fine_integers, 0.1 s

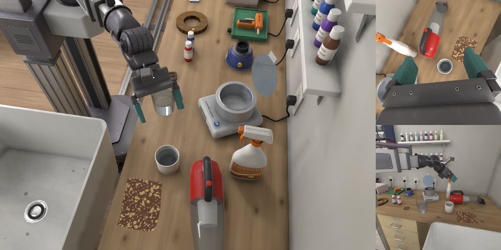R 437 -446 309, 43 -65 -63, -83 -55 0, 94. Camera 574 -878 944, -8 53 -84, 99 16 0
43714,-44582,30908,22185,-11952,10569,9400

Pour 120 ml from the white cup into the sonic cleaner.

43707,-44575,28165,22171,-11943,10588,9400
